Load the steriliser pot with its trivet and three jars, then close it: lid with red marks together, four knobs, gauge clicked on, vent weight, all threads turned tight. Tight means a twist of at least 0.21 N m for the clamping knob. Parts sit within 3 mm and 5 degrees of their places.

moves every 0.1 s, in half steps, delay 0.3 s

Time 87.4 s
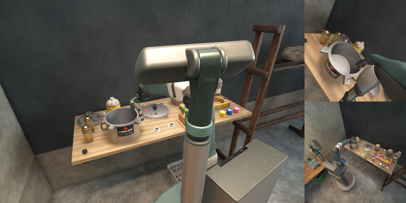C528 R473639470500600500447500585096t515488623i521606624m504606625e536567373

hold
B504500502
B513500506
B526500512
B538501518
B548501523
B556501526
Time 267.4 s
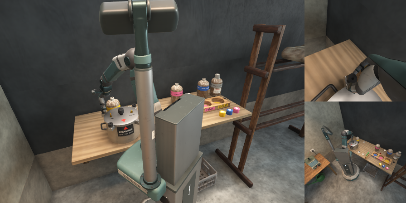C528 R411649503502597476450522583019t515523625i515569626m507544563e481549437

Rm500500506
Rt500501500i500501500m500499507
R500498500m499500506
Rm499500505
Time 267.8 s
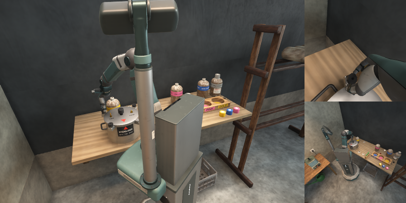C528 R411649503502597476450522583022t515520625i515571626m507544565e481549437

R500500498502498500500m500500502
R500500498508492503500m500500502
R500500498512488503500
R502500496516484503500
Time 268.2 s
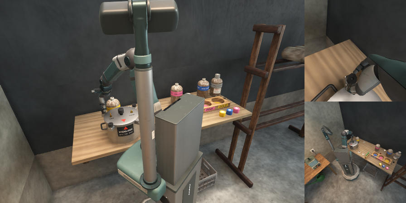C528 R411649503502597476449522583022t515521625i515572626m506543572e481549437

R501502494520480504500
R501502494520480504500
R500500496518482504500
R500502496514486503500
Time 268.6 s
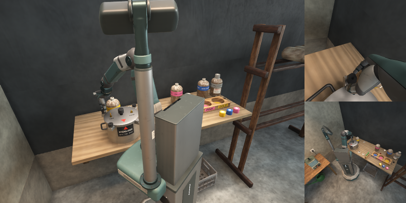C528 R412649503502599486441512579022t515521625i515572626m506543574e483548435

R500500498510492503500
R506500505
R515500513502504500500
R514502523500506500500
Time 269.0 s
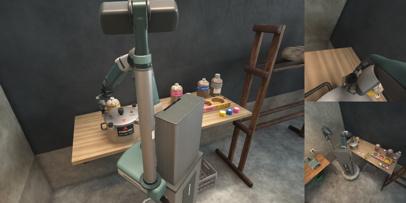C528 R412649502500600498431501573022t515521625i515572626m506543574e485548432

R503500528
R481500508500498500500
R455500470500488500500
R461500448500484500500
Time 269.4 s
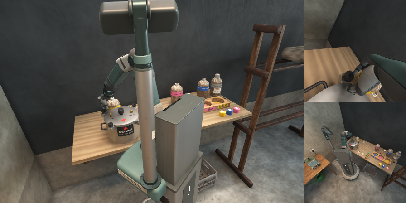C528 R414649505500600500433500574022t515521625i515572626m506543574e485548432

R495500449t505505500
R534500479500502500500
R558498526500514502500t501501500
R541500552500516500500
